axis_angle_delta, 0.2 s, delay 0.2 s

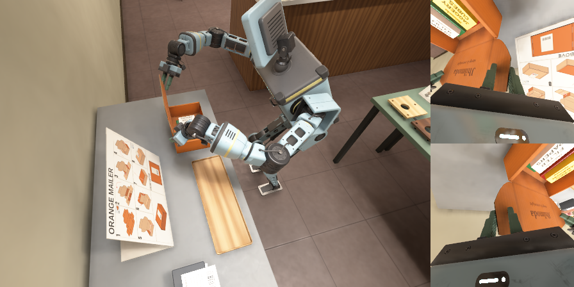R 699 -182 185, 49 48 -72, -69 73 2, 24. L 704 174 185, 47 -49 -73, 71 71 -1, 25. Base. Camera 706 850 1000, -17 -58 -80, -96 27 1

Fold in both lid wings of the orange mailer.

right position: -3.5 1.1 0.0; rotation: 0.00 -0.03 -1.00 16.0; gripper: 1.1
left position: -3.4 -0.9 0.0; rotation: 0.01 -0.06 1.00 16.2; gripper: 1.1
base: 0.0 0.0 0.0
